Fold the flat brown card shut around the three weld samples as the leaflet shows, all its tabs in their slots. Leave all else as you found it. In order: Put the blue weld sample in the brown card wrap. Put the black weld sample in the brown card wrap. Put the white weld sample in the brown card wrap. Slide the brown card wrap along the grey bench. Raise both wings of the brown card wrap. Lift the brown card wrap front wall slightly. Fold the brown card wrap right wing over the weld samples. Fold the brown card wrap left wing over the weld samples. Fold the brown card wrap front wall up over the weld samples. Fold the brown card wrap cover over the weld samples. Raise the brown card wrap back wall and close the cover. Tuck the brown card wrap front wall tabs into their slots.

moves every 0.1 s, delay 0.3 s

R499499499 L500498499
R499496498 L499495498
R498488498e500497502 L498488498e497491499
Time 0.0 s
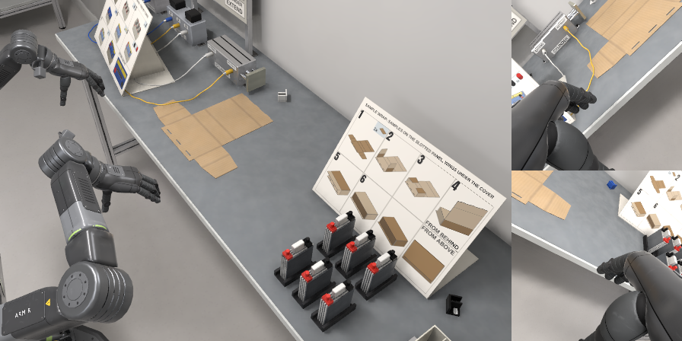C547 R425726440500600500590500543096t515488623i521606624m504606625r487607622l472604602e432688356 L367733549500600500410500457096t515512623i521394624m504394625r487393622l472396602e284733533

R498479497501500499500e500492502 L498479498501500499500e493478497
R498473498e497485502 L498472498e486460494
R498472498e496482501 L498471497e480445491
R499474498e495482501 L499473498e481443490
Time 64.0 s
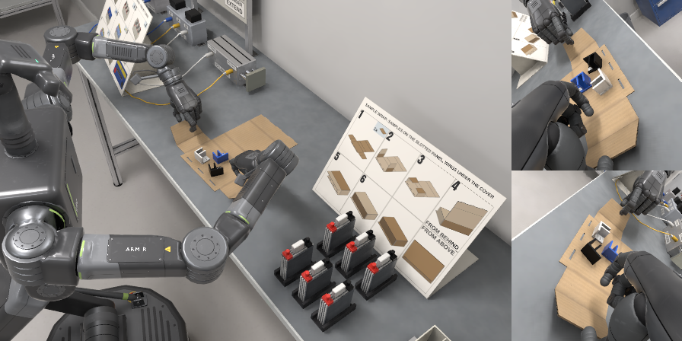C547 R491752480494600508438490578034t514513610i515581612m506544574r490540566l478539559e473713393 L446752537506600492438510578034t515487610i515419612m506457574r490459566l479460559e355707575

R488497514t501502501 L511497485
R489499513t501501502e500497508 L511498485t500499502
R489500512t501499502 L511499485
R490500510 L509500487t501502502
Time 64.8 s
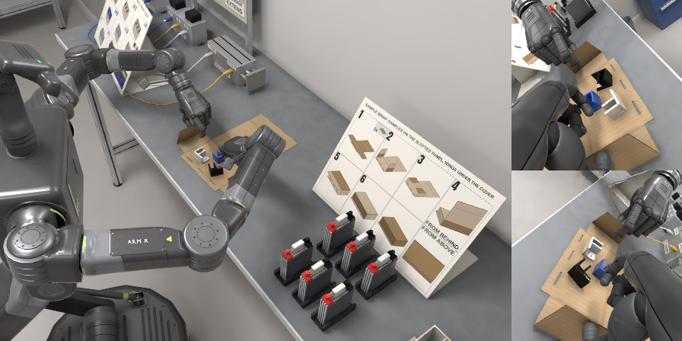C547 R483750490494599508438490578033t515515611i515581612m506544574r490540566l478539559e473712399 L454750527506599492438511578032t515485611i515419612m506457574r490459566l479460559e367721574

R500502498 L498502500
R507494489 L491495509
R513484481 L486484516
R515479478t500500499 L484479518
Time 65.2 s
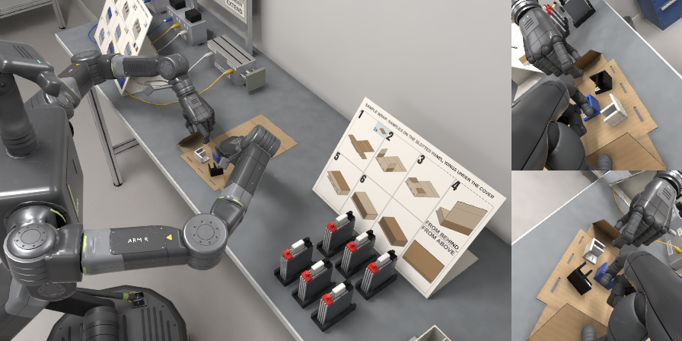C547 R481753492493599508438490578035t515513612i515581612m506544574r490540566l478539559e472713401 L456753525506599492438511578035t515488611i515419612m506457574r490459566l479460559e369724573

R510484485 L489484512
R504493493 L495493505
hold
hold
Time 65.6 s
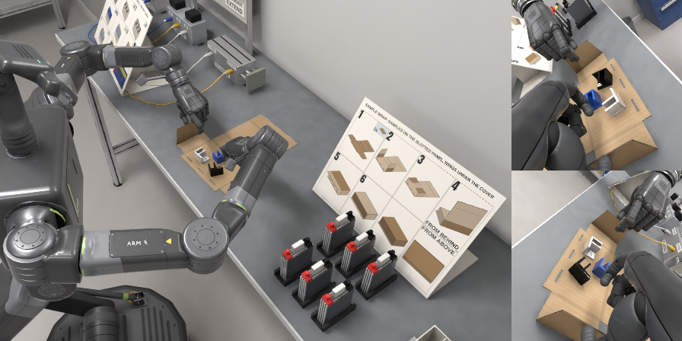C547 R486747486494599509438489578035t515513612i515581612m506544574r490540566l478539559e473711397 L451747531507599492438511578035t515488611i515419612m506457574r490459566l479460559e363717575

hold
hold
hold
R492493501501500497500 L502492502500497500500
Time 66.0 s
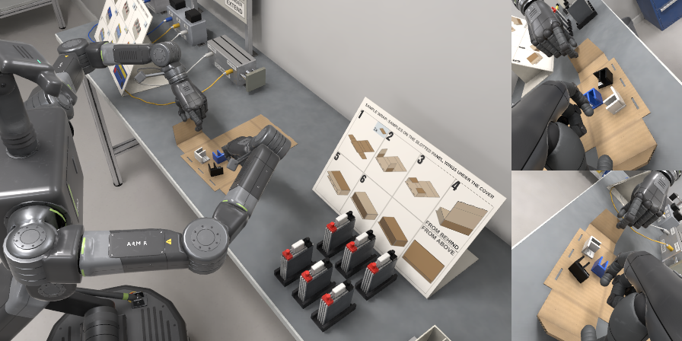C547 R487747486494599508438489578035t515513611i515581612m506544574r490540566l478539559e474711396 L451747531507599491438511578035t515488611i515419612m506457574r490459566l479460559e361715575

R483488506501500495500 L507486506501493501500
R468492515502500492500e501492496 L516489508501487502500
R456502523503501489500e500495499 L524497508501483502500
R449507527504500488500e500494505 L528503508500481503500
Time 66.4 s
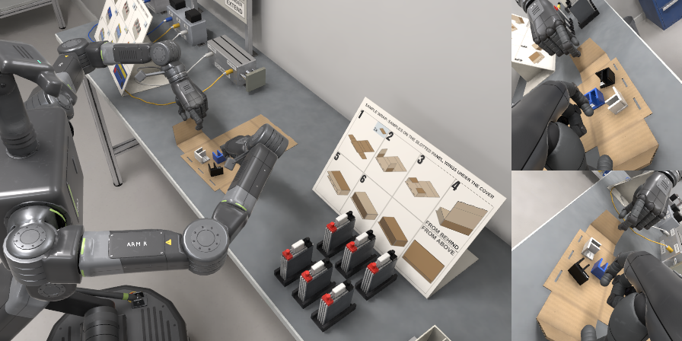C547 R484745487497600509438491578035t515513611i515581612m506544574r490540566l478539559e474710395 L452744533506599492434510575035t515488611i515419612m506457574r490459566l479460559e362715575

R449509528504500488500 L529502508501481502500
R456515523504500490500 L529503508501480502500
R466520517503500493500 L529502507501480502500
R481524509502500496500 L529502507501480503500
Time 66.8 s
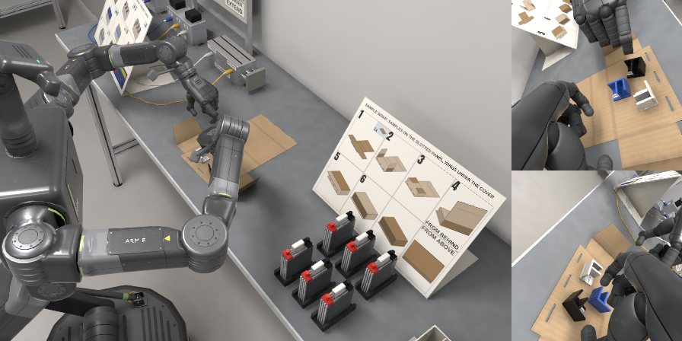C547 R466747497513598513437498578035t515513611i515581612m506544574r490540566l478539559e474707397 L463745537504600494417507556035t515488611i515419612m506457574r490459566l479460559e371721574

R492525503 L529502507502481503500
R498524499 L529502507502481502500
R499522498 L529503507501481502500
R500515499 L528502508501481502500
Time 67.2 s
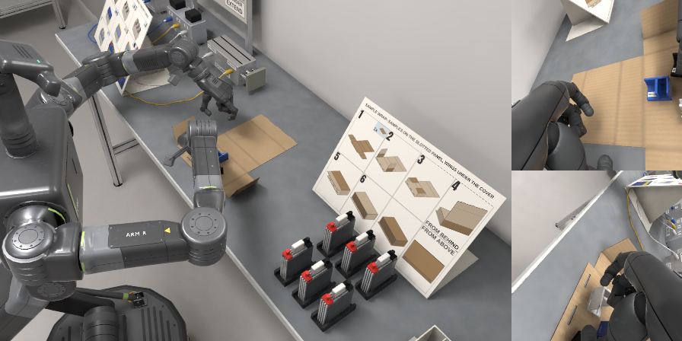C547 R457757503520597516437500578035t515513611i515581612m506544574r490540566l478539559e473710401 L475746541501600496405502531035t515488611i515419612m506457574r490459566l479460559e382725571

R500509499 L528502508502481502500
R499505499 L529502508502481502500
R499507499 L529503508501480502500
Ri500500501 L529504508501481502500
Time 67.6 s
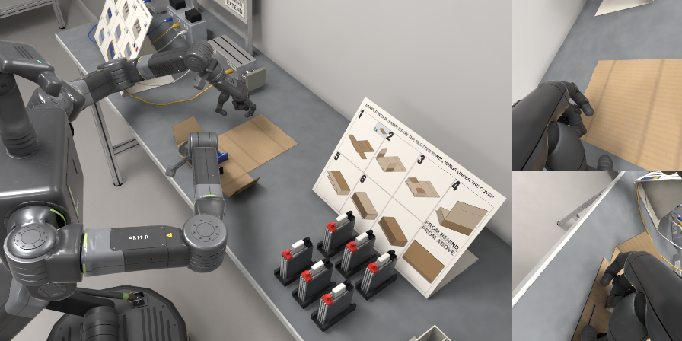C547 R457763503520597516437500578035t515512611i515581611m506544574r490540566l478539559e472714401 L487748544498600497400499504035t515488611i515419612m506457574r490459566l479460559e394727567

L528504508502481502500
Ri500500502 L526507508502482503500
L523511507501485502500
Rt501500501 L517517505501489501500
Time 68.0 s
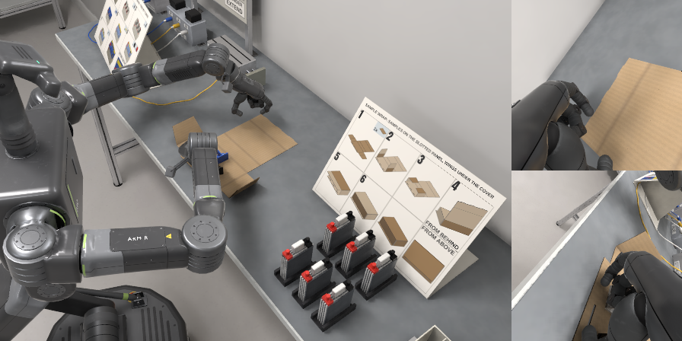C547 R457763503520596517437500578035t515512610i515581611m506544574r490540566l478539559e472714401 L499749548495600497403495477035t515488611i515419612m506457574r490459566l479460559e406728561

Ri500501502 L511522503501494500500
L505523502
L502521501500499500500
Rt501500501i500502502 L500512500
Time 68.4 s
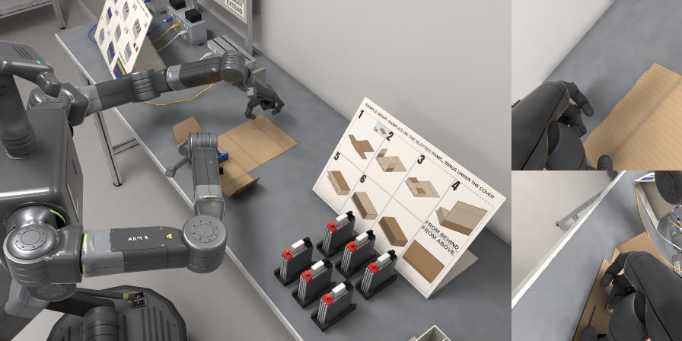C547 R456763503520597517437499578035t515512610i515580611m506544574r490540566l478539559e472715401 L506756551493600497408493461035t515488611i515419612m506457574r490459566l479460559e413729556

Rt501501502 L500504499
hold
hold
Ri500503502 L499499500
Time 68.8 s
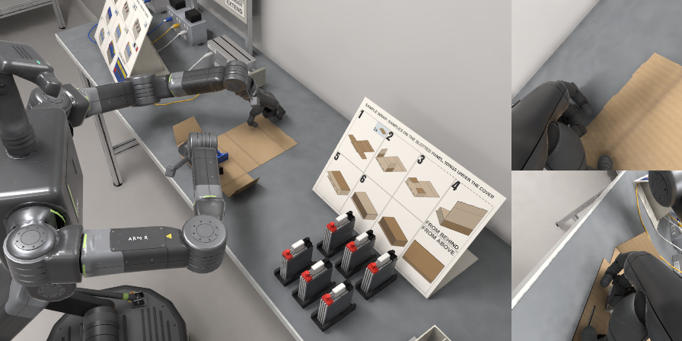C547 R456763503520597517437499578035t515512611i515580612m506544574r490540566l478539559e472715401 L507762551493600497409493460035t515488611i515419612m506457574r490459566l479460559e412732555

L499500501
Rt502501501i500504502 L499501501
L498501499500500499500
L498500498
R500507498 L498500498
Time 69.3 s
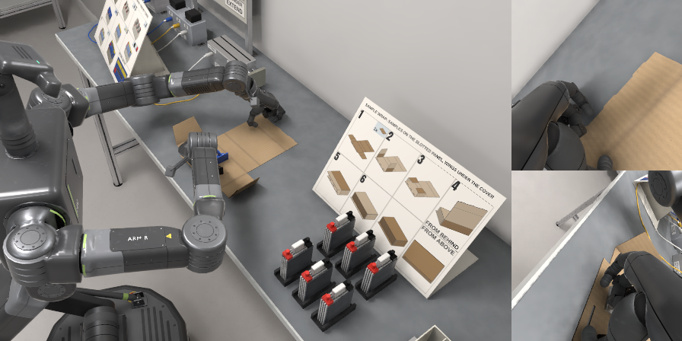C547 R456763503520597517437500578035t515512611i515580612m506544574r490540566l478539559e472714401 L507763552493600497409493460035t515488611i515419612m506457574r490459566l479460559e412732555

Ri500504502 L498500498
L497500497
Ri500505502 L496500497
L496500497
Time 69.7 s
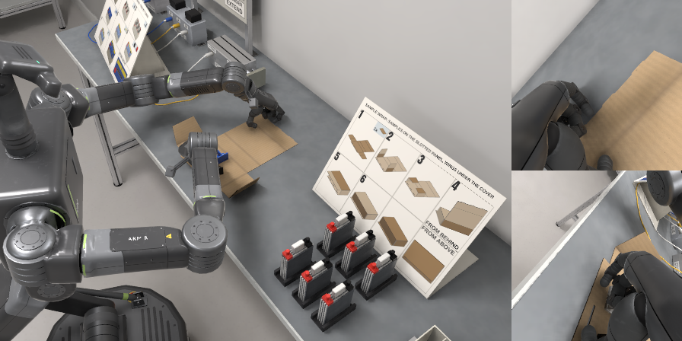C547 R456763503520596517437499578035t515512611i515581612m506544574r490540566l478539559e472715401 L506763551494600497409494460035t515488611i515419612m506457574r490459566l479460559e411732556

hold
Li500501500
hold
Rt502500502
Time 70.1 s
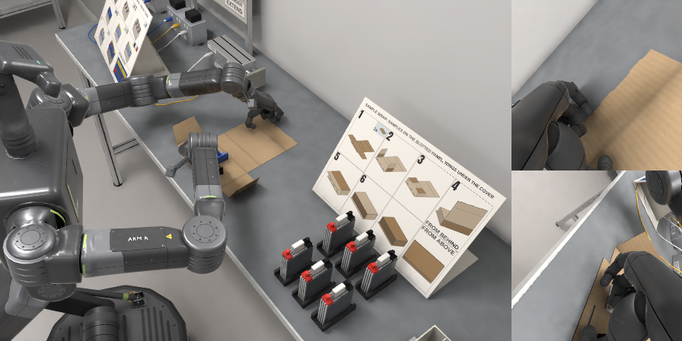C547 R457763503520597517437499578034t515513611i515581612m506544574r490540566l478539559e472715401 L505763550494600497409494460036t515488611i515417612m506457574r490459566l479460559e410733556

Li501502500
hold
L498500498i501503500
Ri499505502
L498500498
Rt502499501 L498500498i501505500
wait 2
L498498498500500501500i501506500
L498497498500500502500i501507500
Ri499506502 L498494498
L499492497499501502500i501508499
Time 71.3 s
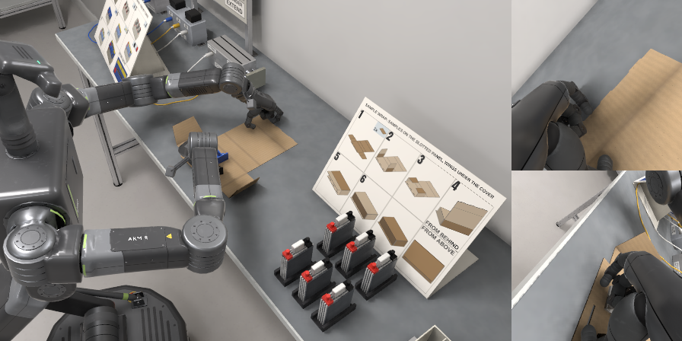C547 R456763503520597517437499578034t515513611i515581612m506544574r490540566l478539559e472714401 L505763550495600497409494460036t515488611i515416612m506457574r490459566l479460559e410733556

L499489497499501503500
L498487497498500503500i501509498
Rt502499501i500506501 L498485497498500504500i501510498
L497483497498500505500
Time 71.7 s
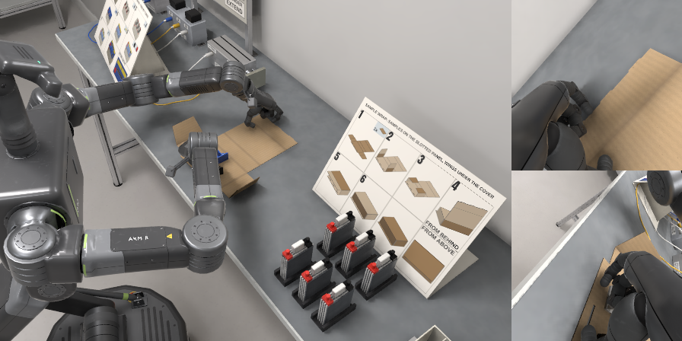C547 R456763503520597517437499578035t515513611i515581612m506544574r490540566l478539559e472714401 L505761550492600497409491460037t515488611i515416613m506457574r490459566l479460559e412731556

L497481496498501505500i502511498
L496480495498501505500i502512498
L494479494497501506500
L493478493497500507500i502512497
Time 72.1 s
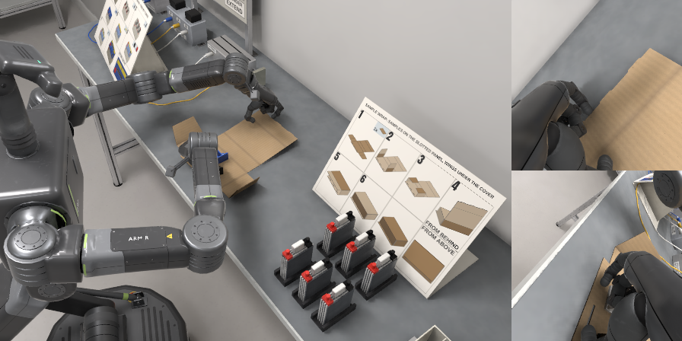C547 R457763503520597517437499578035t515513611i515582612m506544574r490540566l478539559e472714401 L504755550486599494410485460037t515488611i514416612m506457574r490459566l479460559e415728555

Rt502498501 L491477491497500508500i502513497
L490477490497501508500
Ri500504502 L488477489496501509500i502512498
L487478487496501509500i502511499
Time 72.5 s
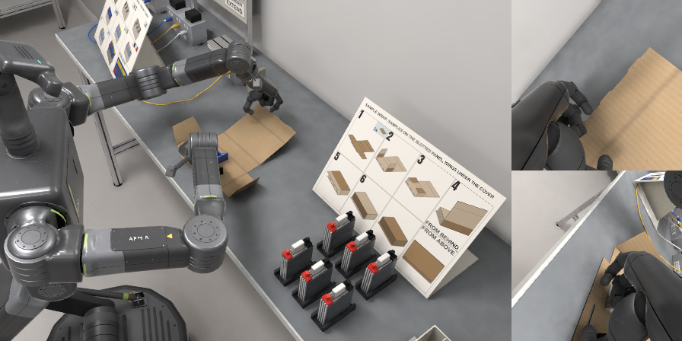C547 R457763503520597517437500578035t515513611i515582612m506544574r490540566l478539559e472714401 L503746548479597491411477460036t515488611i515417611m506457574r490459566l479460559e419722554

L485479486496501510500
Ri499504502 L484480485496501510500i501507501e505483498
L484479486497500509500i499496502e502478502
Rt502498502 L486481488497500507500i498491502e501480503
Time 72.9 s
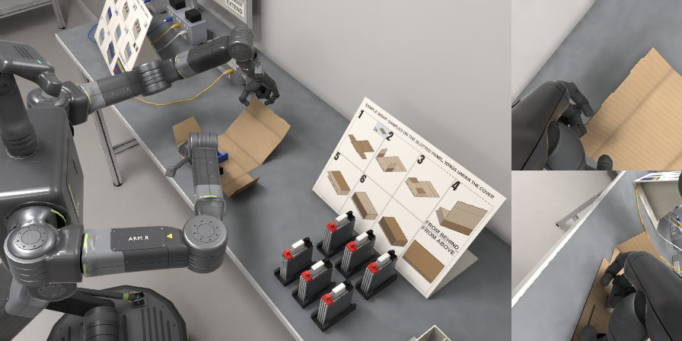C547 R457763503520596517437499578035t515512611i515582612m506544574r490540566l478539559e472714401 L498737545469594486414466462032t515488611i516425609m506457574r490459566l479460559e423717552

Rt502498502 L495489495i499491501e501487501
L504494503500500500500e500489501
Ri500504502 L506492505e501485501
L504487503500500500500e503484499
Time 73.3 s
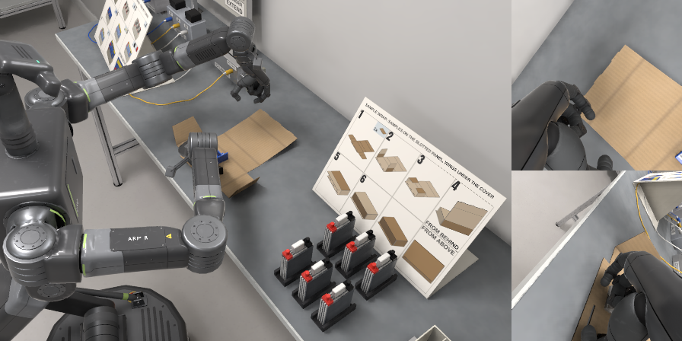C547 R456763503520596517437499578035t515512611i515582612m506544574r490540566l478539559e472714401 L492729539459589482418455464033t515488611i515422612m506457574r490459566l479460559e423710553

L502488501e502488499
L500495499
hold
hold
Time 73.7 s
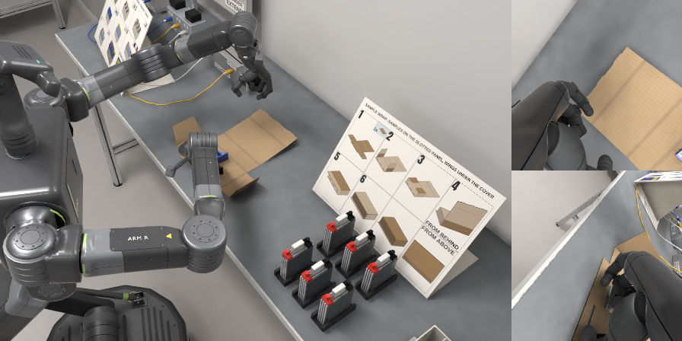C547 R456763503520596517437499578035t515512611i515581612m506544574r490540566l478539559e472714401 L494726541459589482418455464035t515488611i515419612m506457574r490459566l479460559e424704553

hold
hold
L506509505501500498500
L513519510502500496500
Rt502498501 L518529515503500494500
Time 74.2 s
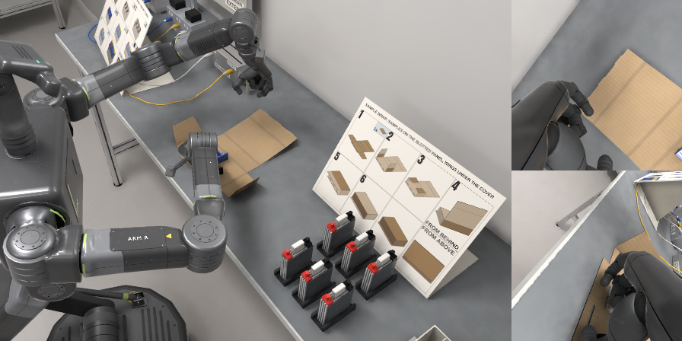C547 R456763503520596517437499578035t515512611i515581612m506544574r490540566l478539559e472714401 L494726541459589482418455464035t515488611i515419612m506457574r490459566l479460559e424704553

L521534517504500492500
L520538517504500491500
Ri500504501 L516538514503500492500
L510538509503500493500
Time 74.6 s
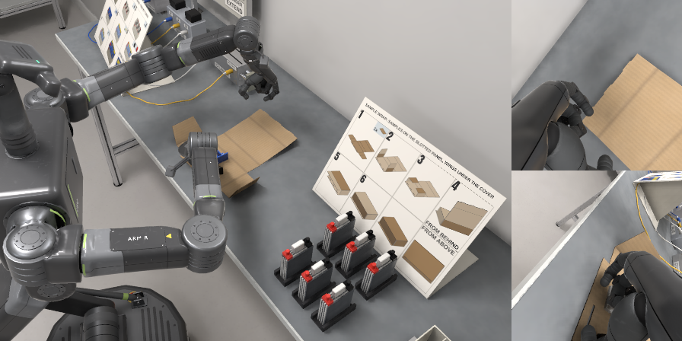C547 R456763503520597517437499578035t515512611i515581612m506544574r490540566l478539559e472714401 L500735546464592485416461463035t515488611i515419612m506457574r490459566l479460559e424707553

L505536504502500494500
L501532500502500495500
L499526499502500496500
L496516496e491508505
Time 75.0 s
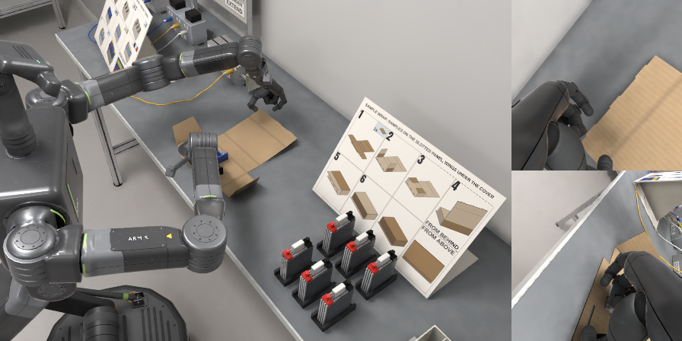C547 R456763503520597517437499578035t515512611i515582612m506544574r490540566l478539559e472714401 L506752552474596489412472462035t515488611i515419612m506457574r490459566l479460559e421717554

L493508494e491503506
L491502493500500499500
Rt501498501 L491498493
L494491494
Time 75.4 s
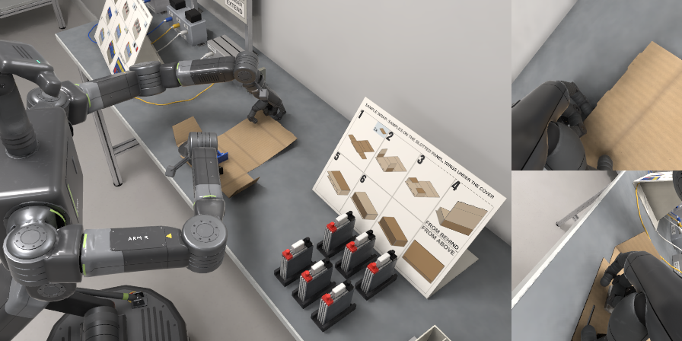C547 R456763503520597517437499578035t515512611i515582612m506544574r490540566l478539559e472714401 L505760551478597491411476461035t515488611i515419612m506457574r490459566l479460559e417721556

L497485496499500502500
L498481497
L497479497499500503500
L494476496499500503500
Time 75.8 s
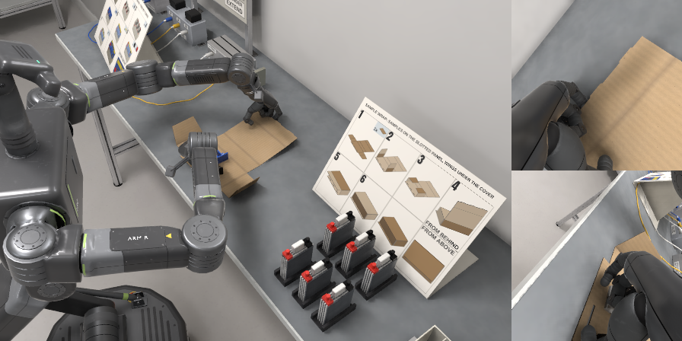C547 R456763503520596517437499578035t515512611i515581612m506544574r490540566l478539559e472714401 L503758549478597490411476461035t515488611i515419612m506457574r490459566l479460559e416720557

L493473494498500504500
L492473492498500504500
L491474491499500504500
L488475490499500504500
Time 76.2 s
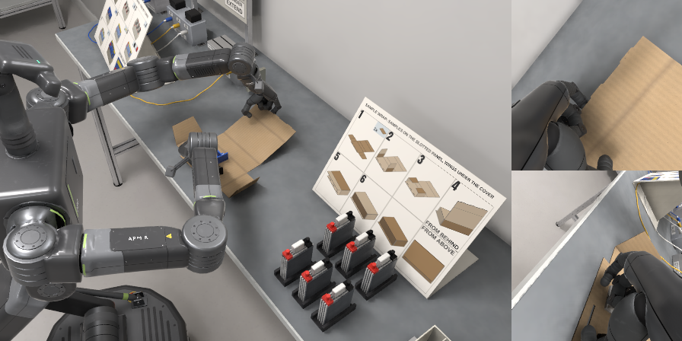C547 R456763503520597517437499578035t515512611i515582612m506544574r490540566l478539559e472714401 L501749547474596488412471462035t515488611i515419612m506457574r490459566l479460559e417716557

L486474488498500504500
L485476487498500504500i500501500
L484477486498500504500
L483481486499500504500i500502500
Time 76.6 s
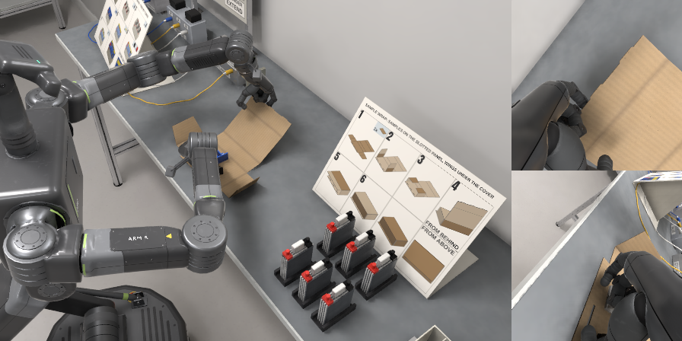C547 R456763503520597517437499578035t515512611i515582612m506544574r490540566l478539559e472714401 L496739544469594486414466462036t515488611i515417612m506457574r490459566l479460559e419712557

Ri500503503 L486484488499500504500i500503500e498488503
L496489496m500499501e500484502
Ri501503502 L506491505i500503500e504486498
L510489507e507489495
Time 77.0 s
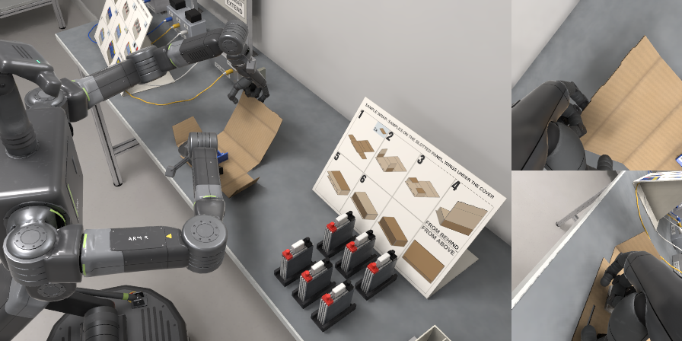C547 R456763503520597517437499578035t515512611i515581612m506544574r490540566l478539559e472714401 L490731538464592485416461463036t515488611i515417612m506457574r490459566l479460559e418709558

L508486505
Rt501499502 L504489502m500501500
hold
Li500499500
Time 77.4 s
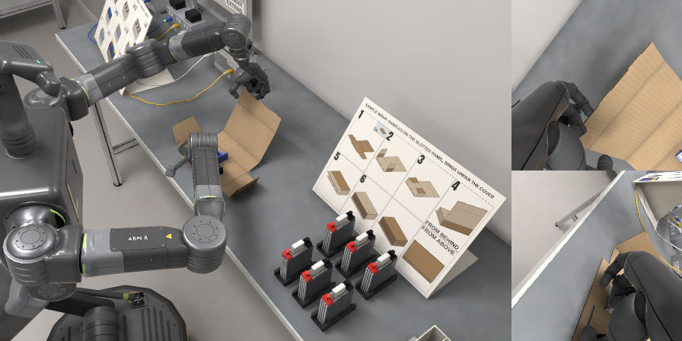C547 R456763503520597517437499578035t515512611i515581612m506544574r490540566l478539559e472715401 L493727541463591484416460463035t515488611i515419612m506456575r490459566l479460559e420703556

Rt501499501 L499499499
hold
R498504496t501494507i500510510 L496500499500503499500t500505507i500494509
R495497494t501491511i501514514e501493497 L489502499500507498500t500508512i500491513
R495492489501500498500t502486511i502517512 L482504499499512496500t498509511
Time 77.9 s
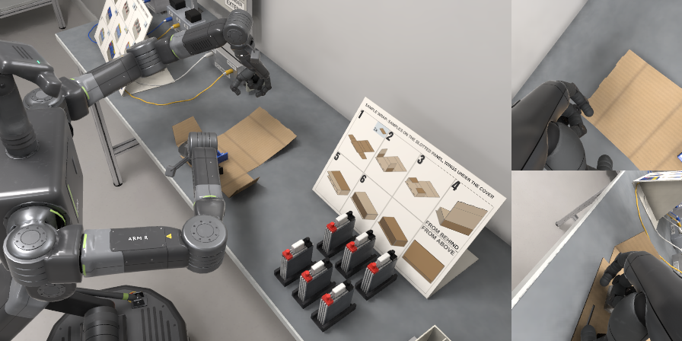C547 R456763503520596517437499578035t515512611i515582612m506544574r490540566l478539559e472714401 L493725541463592484416460463035t515488611i515419612m506457575r490459566l479460559e421703556

R496492485505498497500t501485507i504517505 L476506499499515495500t500506506i500496504
R498491482509497496500t497485501i505509499 L473507500500517495500t502502502i500498501
R502490480511497495500t501490499i500507498 L472506498500518495500t503501501
R504492478512497495500t499494498i497507498 L472506497500518495500
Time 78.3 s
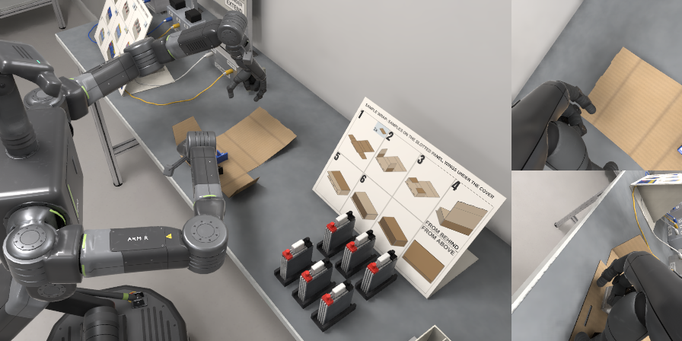C547 R455760500521596519437498578053t516501623i516596626m506544574r490540566l478539559e473712396 L488727541465593488411463474049t514497623i515410625m506457575r490459566l479460559e413706561

R505493479511497496500 L472507497499518495500t499501500
R505493481511497496500t499499500 L472507499499518495500
R504494482512496495500 L472507500499518494500
R504494481512496495500 L472507500499518494500
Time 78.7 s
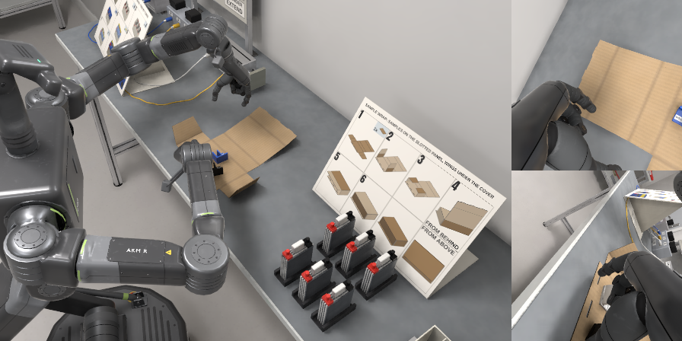C547 R457757493526590535433491574071t516488623i516605624m506544574r490540566l478539559e473715382 L477730541470595497405470497051t517498625i515408625m506457575r490459566l479460559e401710568

R505494480512497496500 L472508499500518495500
R506494481512497496500 L473508498500518495500
R506495482511497495500 L475510498499517495500
R508496482512497495500 L476513498499518495500
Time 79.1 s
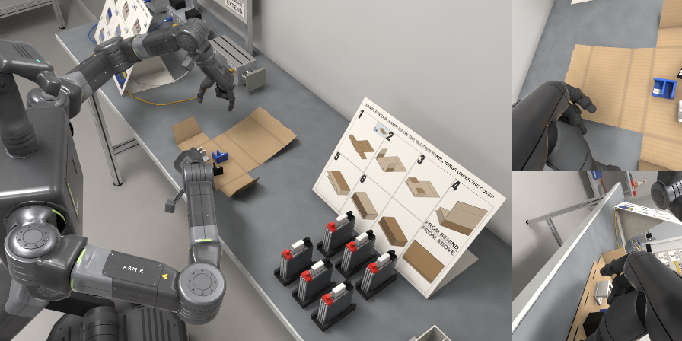C547 R459754487529583548429484569072t515488623i515606624m506544574r490540566l478539559e472719372 L468733541477597502405477519052t515499625i515408625m506457575r490459566l479460559e390712572

R509496483512497496500 L478517497499518496500
R514499483512497496500 L482524494499518496500
R518501485511496496500 L488533490498518497500
R523505490511497496500 L496537487498515498500
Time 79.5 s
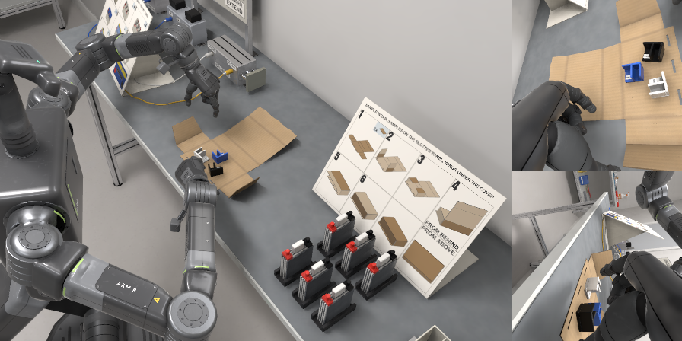C547 R462752480532570564425477562072t515488623i515606624m506544574r490540566l478539559e466726357 L456739541487599507413485546052t515499625i515408625m506457575r490459566l479460559e372711575

R526508499509497496500e490524502 L504532487499508499500
R523510507506498497500 L507524488
R517508511 L506517491
R507507512 L503512494500500500500
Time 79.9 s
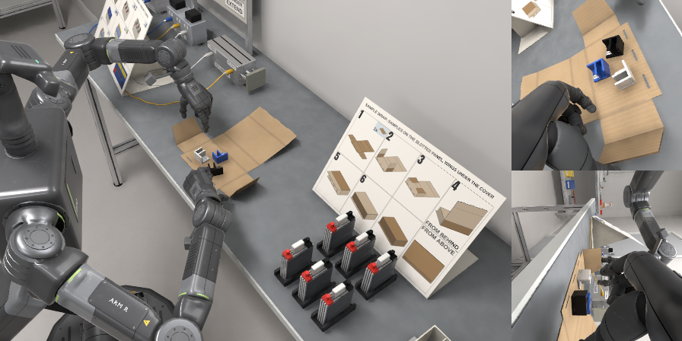C547 R470752476532557576421472555072t515488623i515606624m506544574r490540566l478539559e459736353 L453752537492599507425489565052t515499625i515408625m506457575r490459566l479460559e369713575

R498506510 L501508496
R493505508 L500505497
R492502507
R495498506 Li501497500
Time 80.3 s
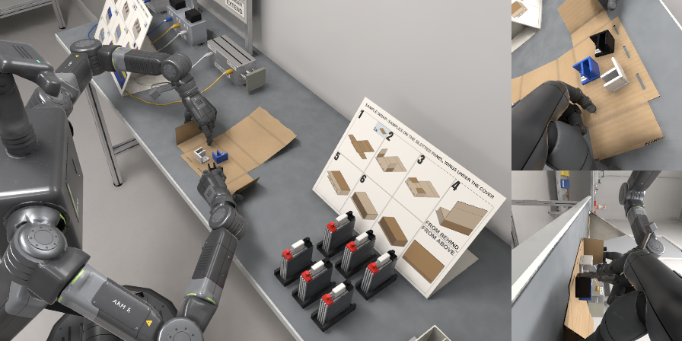C547 R476756480531554578420471552072t515488623i515606624m506544574r490540566l478539559e460739358 L455759534493599507425490566051t515499625i515409625m506457575r490459566l479460559e371716575

R497496504
R498493502
R498491502 Li501495500
R497490504t500503501 Lt499499499
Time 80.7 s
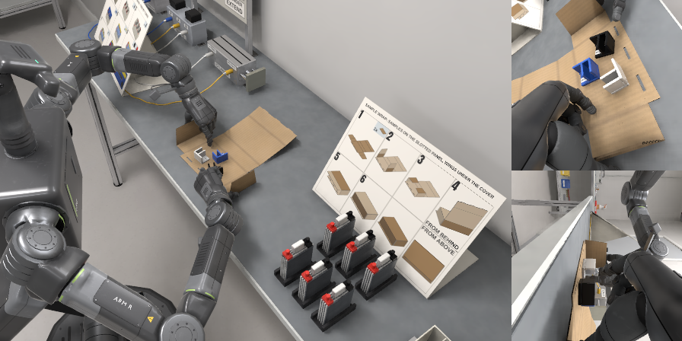C547 R473756483532554578420471552073t515486622i515606624m506544574r490540566l478539559e461739360 L456759534494600507425491566051t515499625i514410625m506457575r490459566l479460559e370716575

R495489506t500504501 Li501494500
R494490506t500505502 L499505499t499500500i502494500
R494491507t500506502e506491505 Lt500501501i502493500
R493492508t501507502e506491506
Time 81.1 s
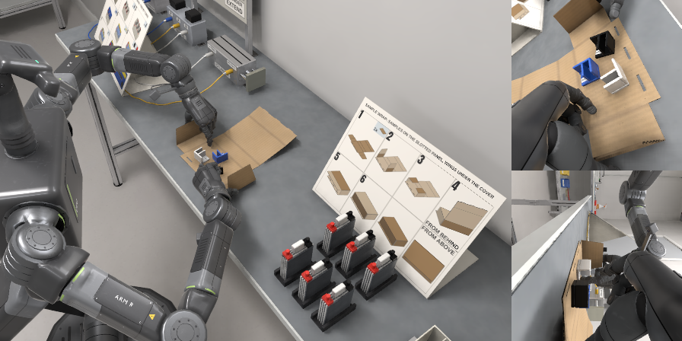C547 R472753485532554578420471553075t515484622i515606624m506544574r490540566l478539559e462737361 L456759534494600507425491566050t515498624i514410626m506457575r490459566l479460559e370716575

R493492509t502508503e506493507 Lt501500500i502492499
R492494510e505496508 Li501494499
R492495511t504508503e505496509 Lt500494500i500502500m500500498r500500499
R491497511e504496510 Lt500488500i500509500m500500497r500500497l500500497
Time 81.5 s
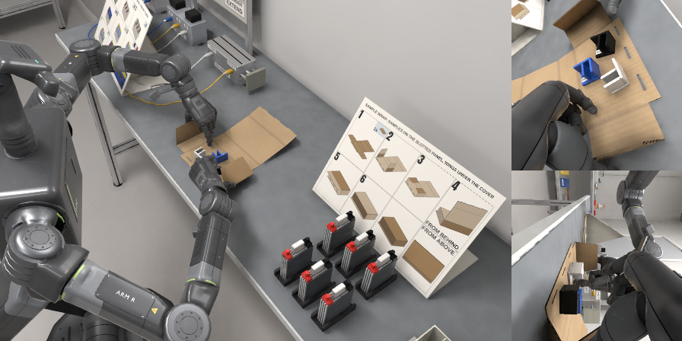C547 R470749488532554578420472553075t513485622i515606624m506544574r490540566l478539559e465733363 L456759534494600507425491565051t514499625i515410626m506457575r490459566l479460559e370716575

R491499512t506506502e504497510 Lm500500497
R491501512e504499511 Lt500495500i501506500m500500497r500500497
R491503511t506501501e503500510 Lt500501500i501503500m500500497r500500497l501499498e502499500
R491504511t506499500e502500510 Lt500502500i501502500m500500497l500499498
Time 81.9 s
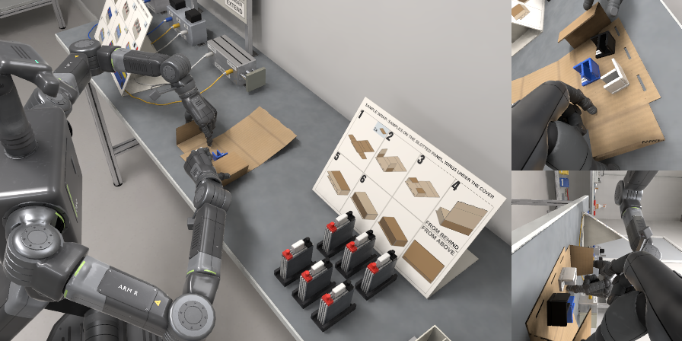C547 R466747492533554578420472553069t512491624i515606624m506544574r490540566l478539559e467730367 L456759533494600506425492566042t515491625i514412626m506457572r490459564l479460558e370716575

R492505510t506497500e502500509 Lt500503500i501501500r500499498
R495501505499500499500t505497499e503495505 Lt500505500i501499500r500499500
R501495497497500496500t503496499e505485500 Lt500505500i501498500m500500501r500500501l500501501
R504488494497500495500e506480496 Lt500504500m500500502r500501502l501501502
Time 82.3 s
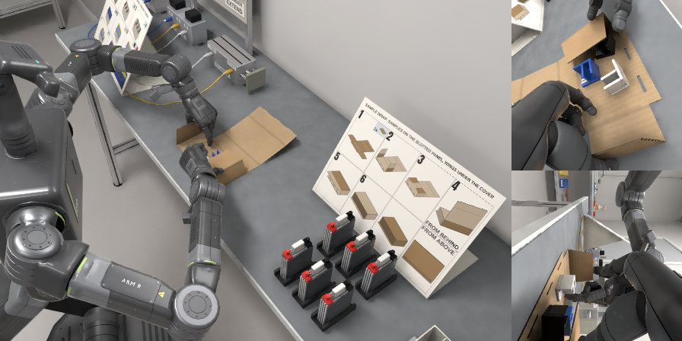C547 R463747496532554578420472552067t515493625i515606624m506544574r490540566l478539559e468730370 L456759533494600506425492566041t515490625i514412625m506457569r490459561l479460555e370715575

R503487495t500497499 Lm500500503r500501502l501501502
R499490500500500499500t498499500 Li500498501r500500502l500500502
R497495504t497500500 Lt500501500
R495502505t497500500 Lm500500501r500500502
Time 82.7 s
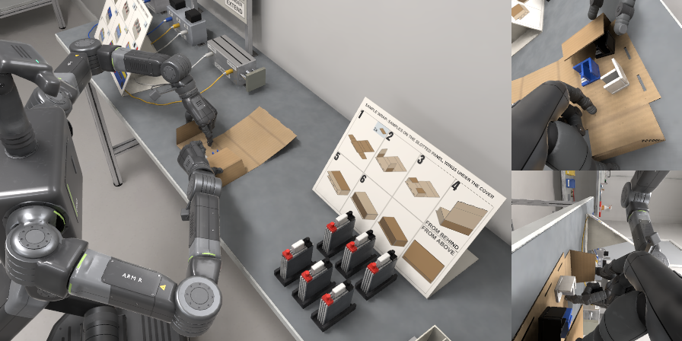C547 R463745496535555576418478553071t519488623i515606624m506544574r490540566l478539559e470724371 L456759534494600506425492566048t515496625i515411625m506457570r490459562l479460556e370715575

R496508504 Ll500500501
R498512503 Lm500500501
R499513501
R500511500 Lt500501500
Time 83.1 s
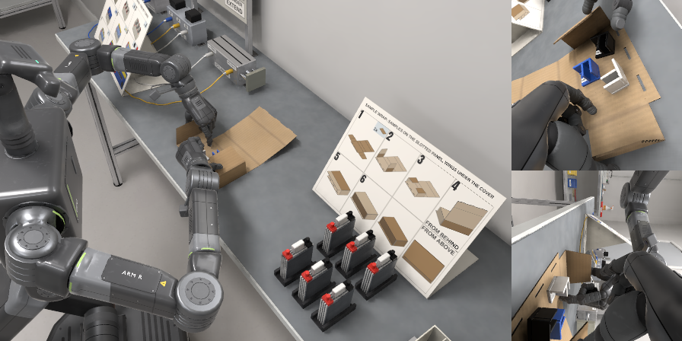C547 R461744498535554576418478553072t516487623i515606624m506544574r490540566l478539559e471723372 L456759534494600506425492566049t515497625i514411626m506457572r490459564l478460557e370715575

R501509500t502500500
R501508500
Rt508499501 Lm500500501
Rt511499501 Lt500499500i501499500
